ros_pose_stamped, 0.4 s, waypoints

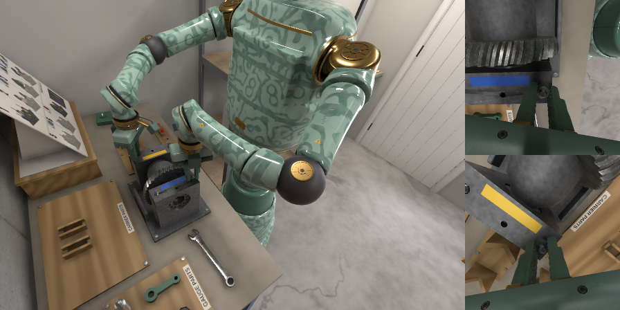R 501 -84 984, 0 0 -100, 61 79 0, 16. L 385 86 985, 0 0 -100, -97 24 0, 16. Base. Camera 588 489 1501, -48 -55 -68, -81 57 11
right_pose: {position: {x: 0.5007, y: -0.0844, z: 0.9837}, orientation: {x: 0.323, y: 0.946, z: 0.000, w: 0.002}}
right_gripper: {position: 0.0159}
left_pose: {position: {x: 0.3848, y: 0.0855, z: 0.9851}, orientation: {x: 0.616, y: -0.788, z: -0.001, w: 0.002}}
left_gripper: {position: 0.0159}
base: {forward: 0.0000, left: 0.0000, turn_left: 0.000}

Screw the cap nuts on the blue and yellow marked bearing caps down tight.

right_pose: {position: {x: 0.4995, y: -0.0835, z: 0.9842}, orientation: {x: 0.322, y: 0.947, z: 0.000, w: -0.002}}
right_gripper: {position: 0.0313}
left_pose: {position: {x: 0.3842, y: 0.0859, z: 0.9848}, orientation: {x: 0.616, y: -0.788, z: -0.001, w: 0.002}}
left_gripper: {position: 0.0295}
